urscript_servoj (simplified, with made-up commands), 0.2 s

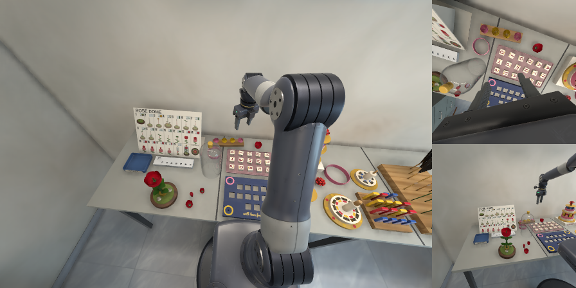R joints -8 38 69 1 70 -26, 577 83 311, 4 3 -100, 57 -82 0, 61. Torso joints 583. Base. Head 6 50. Camera 18 161 824, 63 6 -77, 10 -100 0
servoj([-0.1483, 0.6651, 1.2064, 0.0255, 1.2266, -0.4606])
rq_move(113)
set_torso([0.583])
set_base([0.000, 0.000, 0.0000])
set_head([0.0992, 0.8783])

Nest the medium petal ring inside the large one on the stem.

servoj([-0.1290, 0.7003, 1.1959, 0.0243, 1.2025, -0.4407])
